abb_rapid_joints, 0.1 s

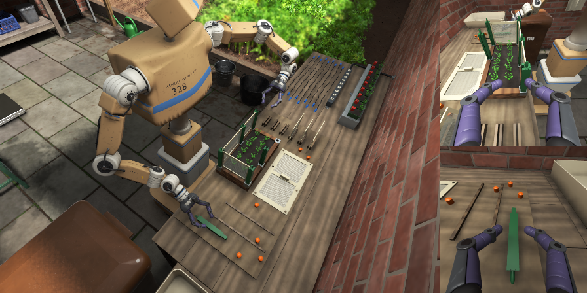R joints 0 40 -42 94 23 -26 133, 459 -341 75, 86 0 -51, 0 -100 0, 38, tips 0 -28 146, 0 27 147. L joints 78 65 -100 71 -55 60 105, 370 340 239, 1 -86 -51, -100 -1 0, 38, tips 0 28 146, 0 -27 146. Torso joints 648. Base. Camera 675 -620 1073, -33 52 -79, 82 58 4
T_ROB_R: MoveAbsJ [-0.3,40.2,-42.0,93.7,22.6,-25.9,132.7], vmax, fine, tool0;
T_ROB_R: g_MoveTo 37.9;
T_ROB_R: Set_thumb [0.0,-27.7,145.8];
T_ROB_R: Set_index [0.0,26.7,146.5];
T_ROB_L: MoveAbsJ [77.6,65.2,-100.2,71.4,-54.7,60.0,105.1], vmax, fine, tool0;
T_ROB_L: g_MoveTo 38.2;
T_ROB_L: Set_thumb [0.0,27.7,146.2];
T_ROB_L: Set_index [0.0,-27.2,146.2];
Set_torso [647.7];
Set_base [0.0,0.0,0.0];

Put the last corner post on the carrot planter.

T_ROB_R: MoveAbsJ [-0.1,39.3,-42.3,91.8,22.6,-24.5,132.6], vmax, fine, tool0;
T_ROB_R: g_MoveTo 38.4;
T_ROB_R: Set_thumb [0.0,-28.0,145.9];
T_ROB_R: Set_index [0.0,26.7,146.6];
T_ROB_L: g_MoveTo 38.5;
T_ROB_L: Set_index [0.0,-27.6,147.0];
Set_base [0.0,0.1,0.0];
